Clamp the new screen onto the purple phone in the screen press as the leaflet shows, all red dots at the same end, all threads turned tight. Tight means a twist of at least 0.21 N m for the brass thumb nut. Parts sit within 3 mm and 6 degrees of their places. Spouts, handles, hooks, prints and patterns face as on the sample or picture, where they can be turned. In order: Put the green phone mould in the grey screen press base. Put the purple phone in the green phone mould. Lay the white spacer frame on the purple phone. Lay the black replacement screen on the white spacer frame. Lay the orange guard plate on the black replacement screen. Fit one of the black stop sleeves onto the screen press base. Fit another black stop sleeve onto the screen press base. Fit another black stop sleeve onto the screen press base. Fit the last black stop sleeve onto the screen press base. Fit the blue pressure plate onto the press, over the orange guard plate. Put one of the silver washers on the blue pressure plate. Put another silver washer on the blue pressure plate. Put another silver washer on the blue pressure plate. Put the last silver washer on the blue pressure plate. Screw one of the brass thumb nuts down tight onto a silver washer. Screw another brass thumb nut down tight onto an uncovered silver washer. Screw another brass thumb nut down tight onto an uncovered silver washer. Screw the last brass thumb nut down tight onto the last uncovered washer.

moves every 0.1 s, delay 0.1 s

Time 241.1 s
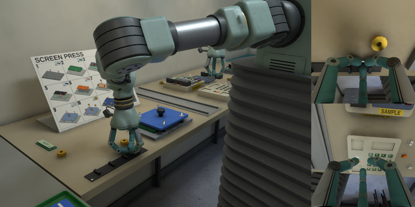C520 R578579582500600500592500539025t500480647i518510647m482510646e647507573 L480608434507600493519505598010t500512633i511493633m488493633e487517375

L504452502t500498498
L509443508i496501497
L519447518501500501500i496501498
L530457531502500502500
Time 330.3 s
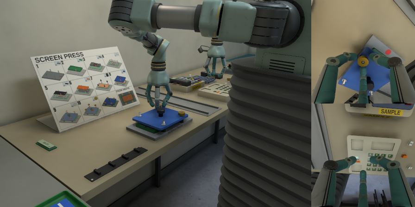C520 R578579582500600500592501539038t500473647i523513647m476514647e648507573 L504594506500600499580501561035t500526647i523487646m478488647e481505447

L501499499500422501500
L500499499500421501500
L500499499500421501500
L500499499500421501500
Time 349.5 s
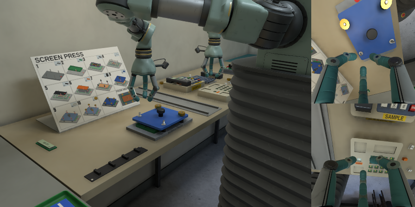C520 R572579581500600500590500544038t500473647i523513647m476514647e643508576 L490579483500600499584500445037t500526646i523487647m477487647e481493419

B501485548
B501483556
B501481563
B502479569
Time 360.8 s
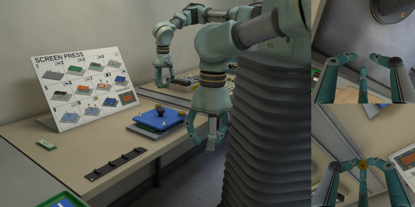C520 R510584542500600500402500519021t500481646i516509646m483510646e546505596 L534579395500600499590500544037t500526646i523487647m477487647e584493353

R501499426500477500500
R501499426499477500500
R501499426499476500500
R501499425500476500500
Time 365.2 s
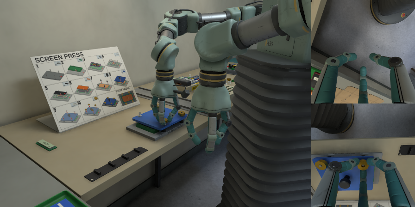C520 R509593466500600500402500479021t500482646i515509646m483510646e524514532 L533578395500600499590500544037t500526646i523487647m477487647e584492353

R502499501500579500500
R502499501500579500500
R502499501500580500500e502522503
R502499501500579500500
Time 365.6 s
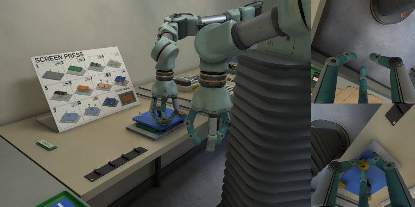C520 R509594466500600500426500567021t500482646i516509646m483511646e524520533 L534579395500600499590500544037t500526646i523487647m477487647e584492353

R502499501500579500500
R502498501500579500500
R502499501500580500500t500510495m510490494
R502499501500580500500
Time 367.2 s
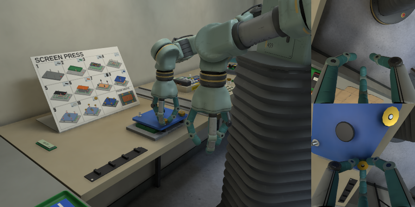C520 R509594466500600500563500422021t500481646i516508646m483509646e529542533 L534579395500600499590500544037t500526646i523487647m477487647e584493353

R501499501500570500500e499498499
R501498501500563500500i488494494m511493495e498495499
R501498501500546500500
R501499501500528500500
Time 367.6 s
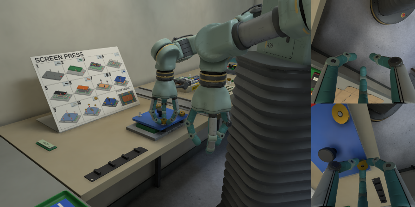C520 R509594465500600500491500400021t500481646i515509646m482509646e529541533 L534579395500600499590500544037t500526646i523487647m477487647e584493353

hold
hold
hold
hold
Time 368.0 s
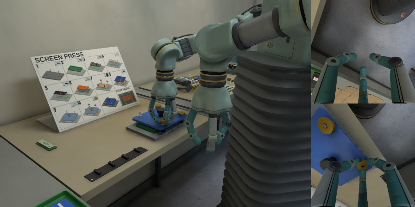C520 R509594465500600500467500406021t500481646i515509646m482509646e529541533 L534579395500600499590500544037t500526646i523487647m477487647e584493353

R502499501500498500500t500511496i490493495m511494495
R502499501500494500500t500505498i495497498m505497498e498494500
R501499501500481500500t500499500i501500500m499500500e495485501
R501499501500466500500t500498500i502501500m499501500
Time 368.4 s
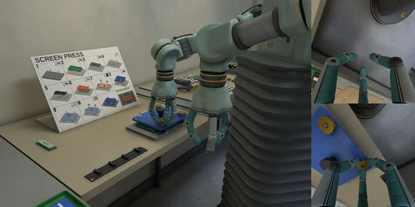C520 R509594465500600500471500404022t500481646i515509646m481509646e529541533 L534579395500600499590500544037t500526646i523487647m477487647e584493353

R501499502500448500500t500497500i503501500m498502500
R500499502500435500500t500496500i504501500m497502500
R500499502499427500500
R500499502499424500500t500499500i504502500
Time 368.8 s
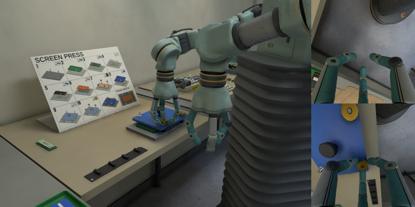C520 R510594465500600501525501403030t500476646i518511646m479511647e527534534 L534579395500600499590500544037t500526646i523487647m477487647e584493353

R500499502500422500500t500499500m500501500
R501498501500422500500m500501500
R501498501500422500500m500501500
R501498501500422500500i501501500
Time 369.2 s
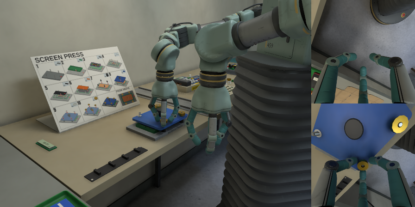C520 R509594466500600500589500454034t500475646i521512646m478512647e525528534 L534579395500600499590500544037t500526646i523487647m477487647e584493353

R501499501500421500500
R501498501500421500500
R501499501500421500500
R501499501500422500500
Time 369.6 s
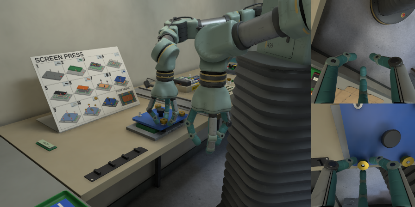C520 R509594466500600500593500536035t500475646i522513646m478512647e524521533 L534579395500600499590500544037t500526646i523487647m477487647e584493353

R501499501500422500500
R501498502500422500500
R501498502500421500500
R501498501500421500500
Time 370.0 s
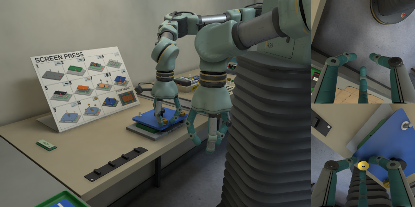C520 R509594466500600500525500597035t500475646i522513646m478512647e523514532 L534579395500600499590500544037t500526646i523487647m477487647e584493353

R501499501500421500500
R501499501500421500500
R501499501500422500500e500492494
R501498501500422500500
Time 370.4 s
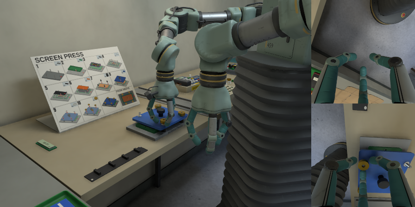C520 R509594466500600500452500588035t500475646i522513646m478512647e523511531 L534579395500600499590500544037t500526646i523487647m477487647e584493353

R501498501500422500500
R501498502500421500500
R501499501500421500500
R501499501500422500500
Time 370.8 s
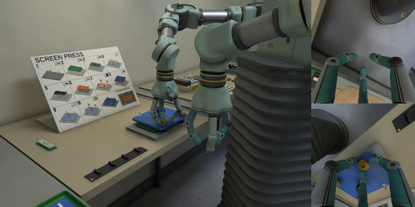C520 R509594466500600500401500512035t500475646i522513646m478512647e524507529 L534579395500600499590500544037t500526646i523487647m477487647e584493353

R501499501500429500500
R501499501500440500500
R501498501500460500500
R501499502500478500500
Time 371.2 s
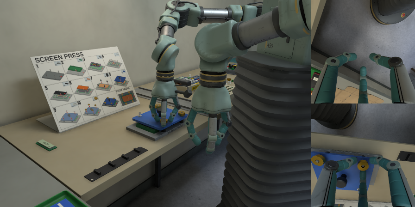C520 R509594466500600500413500450035t500475646i522513646m478512647e524505528 L534579395500600499590500544037t500526646i523487647m477487647e584493353

hold
hold
R501498501
hold
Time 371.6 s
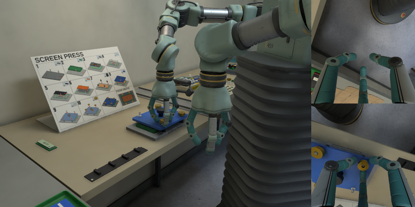C520 R509594466500600500420500440035t500475646i522513646m478512647e524504528 L534579395500600499590500544037t500526646i523487647m477487647e584493353

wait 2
R501499501t500504500i496498500m505498500
hold
Rt500504500i496498500m505498500
Rt500504500i496497500m505497500
Rt500504500i496497500m501499500
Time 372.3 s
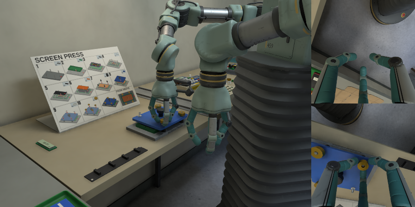C520 R509594466500600500420500440027t500479646i519511646m482511647e524504528 L534579395500600499590500544037t500526646i523487647m477487647e584493353

Rt500505500i499499500
Rt500503499i496497498m506496497
Rt500506497i491495496m511493495
R501499501500508500500t500506496i490494495m512493494
R501499501500523500500
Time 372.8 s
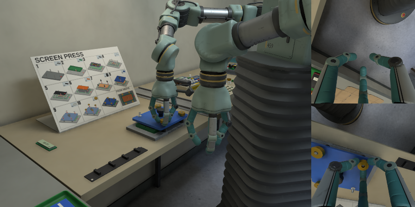C520 R509594466500600500420500440022t500481647i517510647m483510647e524504528 L534579395500600499590500544037t500526646i523487647m477487647e584493353

R501499501500542500500m510494495
R502498501500559500500i491496495
R502498501500570500500i491496496
R502498501500575500500e499514503
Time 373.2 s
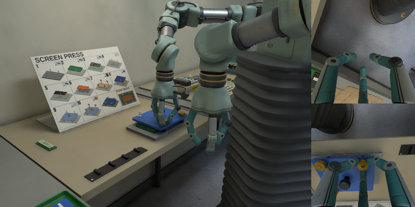C520 R509594466500600500402500480022t500481646i517509646m484510646e524505528 L534579395500600499590500544037t500526646i523487647m477487647e584493353

R502498501500578500500t500507497i489495495m510492494
R502498501499579500500t500509496i488495494m512491493
R502498501499579500500i486494493m513490493
R502498501499579500500
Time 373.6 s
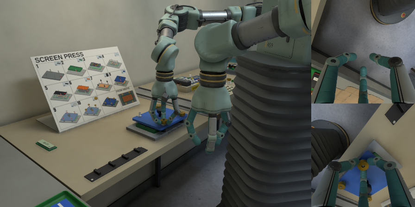C520 R509594466500600500420500560021t500482646i517510646m484510646e523509530 L534579395500600499590500544037t500526646i523487647m477487647e584493353

R502498501500579500500t500509496
R502498501500579500500m512490493
R502498501500580500500
R501498501500580500500
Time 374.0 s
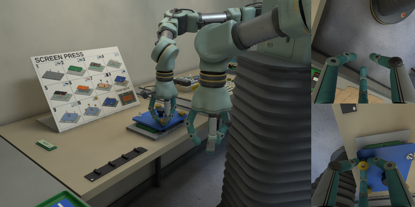C520 R509594466500600500503500600021t500481646i517510646m485510646e523514532 L534579395500600499590500544037t500526646i523487647m477487647e584493353

R501498501500580500500
R501498501500579500500
R501498501500579500500
R501498501500579500500
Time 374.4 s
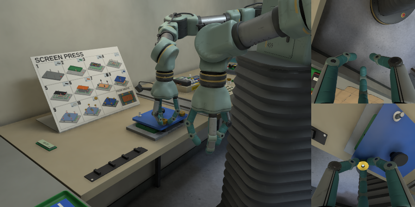C520 R509594466500600500570500571021t500481646i517510646m485510646e524517533 L534579395500600499590500544037t500526646i523487647m477487647e584493353

R501498501500579500500e503523503
R501498501500579501500
R501499501500579501500
R501498501500579501500
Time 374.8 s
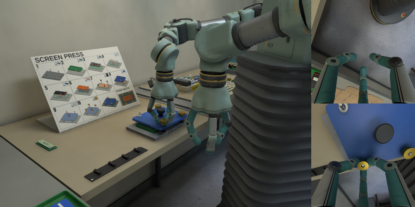C520 R509594466500600500600500494021t500481646i516510646m484510646e524523534 L534579395500600499590500544037t500526646i523487647m477487647e584493353

R501498501500580500500
R501498501500580500500
R501498501500579500500t500507497i491496496m507492496
R501498501500579500500
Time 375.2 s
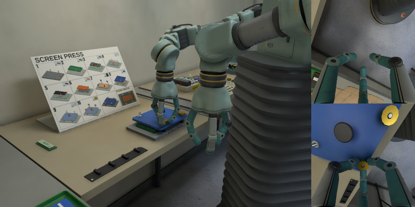C520 R509594466500600500561500420021t500481646i516510646m484510646e526529534 L534579395500600499590500544037t500526646i523487647m477487647e584493353

R501499501500575500500
R501499501500567500500
R501499501500551500500
R501498502500531500500
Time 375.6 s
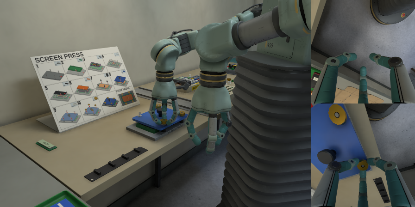C520 R509594466500600500480500402022t500481646i516510646m483509647e527537534 L534579395500600499590500544037t500526646i523487647m477487647e584493353

hold
hold
hold
hold
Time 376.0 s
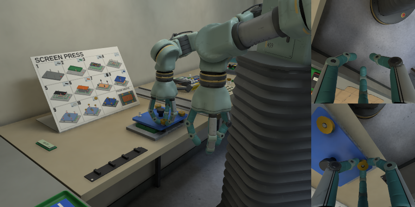C520 R509594466500600500468500405022t500481646i516510646m483509647e528537534 L534579394500600499590500544037t500526646i523487647m477487647e584493353

hold
R501498501500498501500t500504499i496498498m505497498
R501498501500494501500t500499500i500499500m501500500
R501498501500481500500t500498500i501501500m499501500
R501499501500466500500t500497500i502501500m498501500
R501499501500449500500t500497500i503502500m497502500
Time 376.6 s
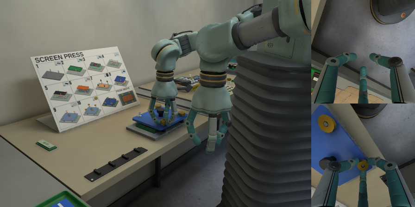C520 R509594466500600500478500402025t500479646i518511646m482510647e527536534 L534579395500600499590500544037t500526646i523487647m477487647e584493353

R501499501500436500500t500497500m497502500
R501498501500427500500i503501500m497502500
R501498501500423500500t500498500
R501498501500422500500
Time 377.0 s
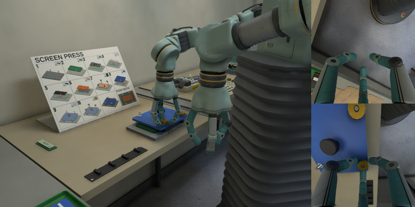C520 R509594466500600500544501410032t500476646i521512646m479512647e526530534 L534579395500600499590500544037t500526646i523487647m477487647e584493353

R501499501500422500500
R502499501500422499500i501500500
R502499501500422500500
R501499501500421500500
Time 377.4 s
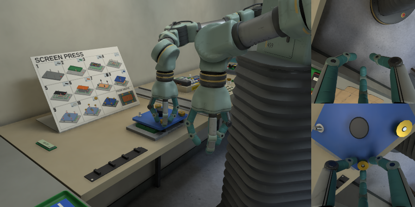C520 R509594466500600500593500463034t500475646i522512646m478512647e525525534 L534579395500600499590500544037t500526646i523487647m477487647e584493353

R501498502500421500500e498486496
R501498502500421500500
R501498502500422500500
R501498501500422500500
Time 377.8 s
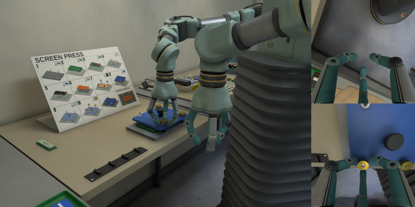C520 R509594466500600500589500546034t500475646i522512646m478512647e524520533 L534579395500600499590500544037t500526646i523487647m477487647e584493353

R501499501500421500500
R501499501500421500500
R501499501500421500500
R501498501500422500500
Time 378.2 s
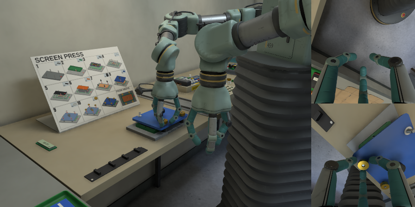C520 R509594466500600500514500599034t500475646i522512646m478512647e523513531 L534579395500600499590500544037t500526646i523487647m477487647e584493353

R501498501500422500500
R501498501500422500500
R501499501500421500500
R501499501500421500500
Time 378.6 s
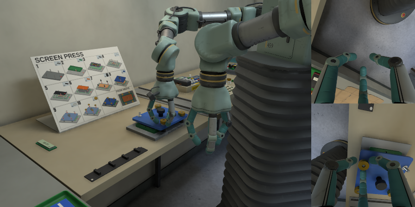C520 R509594466500600500435500576034t500475646i522512646m478512647e523509530 L534579395500600499590500544037t500526646i523487647m477487647e584493353

R501499502500421500500
R500498501500421500500
R501498501500423500500
R501499501500430500500
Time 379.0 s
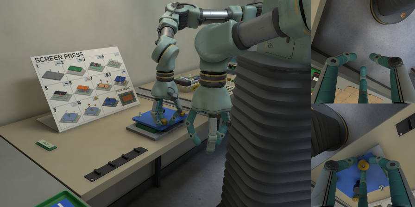C520 R509594466500600500400500501034t500475646i522512646m478512647e524506528 L534579395500600499590500544037t500526646i523487647m477487647e584493353

R501499501500440500500
R501499502500459500500
hold
hold
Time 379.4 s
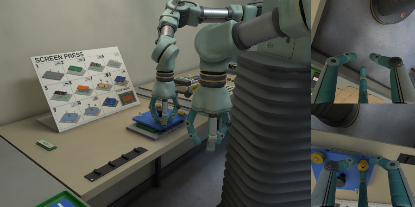C520 R509594466500600500416500446034t500475646i522512646m478512647e524504528 L534579395500600499590500544037t500526646i523487647m477487647e584493353

hold
hold
hold
Rt500504500i497499500m505498499
Ri496498500m505497499
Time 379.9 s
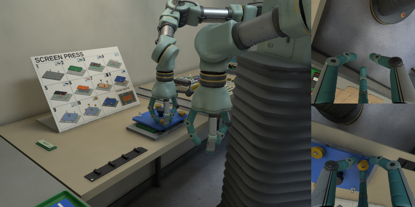C520 R509594466500600500420500440034t500475646i522512646m478512647e524504528 L534579395500600499590500544037t500526646i523487647m477487647e584493353

Rt500504500
Rt500504500i496498500m504498500
Rt500504500i496498500m499500500
Rt500502500i496498500
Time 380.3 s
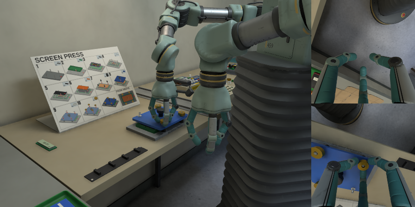C520 R509594466500600500420500440024t500480647i518510646m482510647e524504528 L534579395500600499590500544037t500526646i523487647m477487647e584493353

Rt500502499i497498499m504498499
Rt500505497i493496496m509495496
R501499501500502500500t500506497i493495496m510494496
R501499501500515500500t500507497i491495495
R501498501500532500500
R501498501500551500500
